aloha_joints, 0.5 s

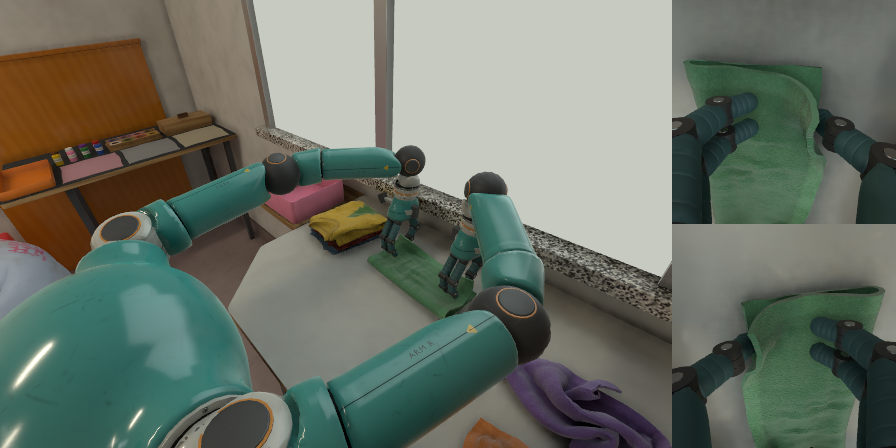R joints 118 44 -69 60 -87 98 47, 639 -126 37, -10 2 -99, -99 7 11, 41, tips 0 -29 145, 12 28 146, -12 28 147. L joints 128 33 -86 45 -75 93 38, 653 65 36, -11 -1 -99, 99 -3 -11, 40, tips 0 29 146, 12 -28 147, -12 -28 147. Torso joints 279. Base. Camera 106 -402 598, 49 67 -56, 77 -63 -8
[2.228, 0.574, -1.503, 0.782, -1.310, 1.615, 0.658, 0.32, 0.000, 0.029, 0.146, 0.012, -0.028, 0.147, -0.012, -0.028, 0.147, 2.064, 0.774, -1.203, 1.047, -1.523, 1.717, 0.812, 0.32, 0.000, -0.029, 0.145, 0.012, 0.028, 0.146, -0.012, 0.028, 0.147, 0.279, 0.000, 0.000, 0.000]

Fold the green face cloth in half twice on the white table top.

[2.230, 0.558, -1.503, 0.744, -1.312, 1.620, 0.637, 0.40, 0.000, 0.034, 0.146, 0.012, -0.033, 0.147, -0.012, -0.033, 0.147, 2.070, 0.764, -1.204, 1.019, -1.526, 1.719, 0.796, 0.39, 0.000, -0.034, 0.145, 0.012, 0.033, 0.146, -0.012, 0.033, 0.147, 0.279, 0.000, 0.000, 0.000]
